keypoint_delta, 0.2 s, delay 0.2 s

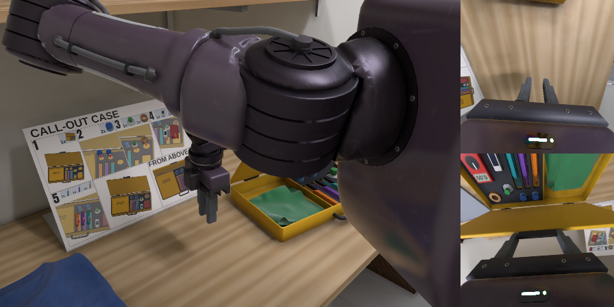R 261 322 908, -33 78 53, -84 0 -54, 80. L -48 464 657, 0 100 0, 54 0 -84, 23. Base. Camera 1365, 0 44 90, 100 0 0

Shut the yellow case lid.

R527555457521527461528528465 L500500499500500501500500501
